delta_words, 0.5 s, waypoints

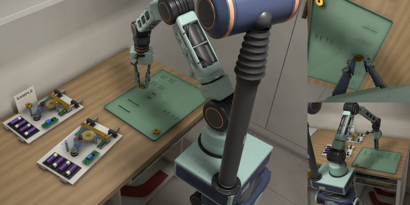R -50 976 1304, 0 100 1, -99 0 11, 26. Base. Camera 1068, 0 64 77, 100 0 0

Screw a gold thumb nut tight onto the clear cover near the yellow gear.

R left 92 up 22 near 153 tipnear 1 ccw 35 close 8 B500500500
